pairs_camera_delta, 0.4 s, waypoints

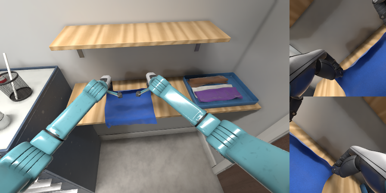R 27 -54 728, -3 40 91, -10 -91 40, 0, tips 16 39 125, 21 49 125, 6 44 124. L -186 -37 713, -3 40 91, 10 91 -40, 0, tips 14 -41 125, 20 -50 125, 5 -48 126. Base. Camera 562, 0 -67 -74

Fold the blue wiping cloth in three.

R: position x=+3 y=+29 z=-14 rotation rx=+0.8 ry=+0.0 rz=+0.0 thumb thumb_x=+2 thumb_y=+25 thumb_z=-10 index index_x=-1 index_y=-17 index_z=-8 middle middle_x=-1 middle_y=-5 middle_z=-3 | L: position x=+3 y=+29 z=-14 rotation rx=+0.6 ry=+0.0 rz=+0.0 thumb thumb_x=+4 thumb_y=-26 thumb_z=-11 index index_x=-1 index_y=+16 index_z=-8 middle middle_x=+0 middle_y=+9 middle_z=-5 | base forward=+0 left=+0 turn_left=+0.0
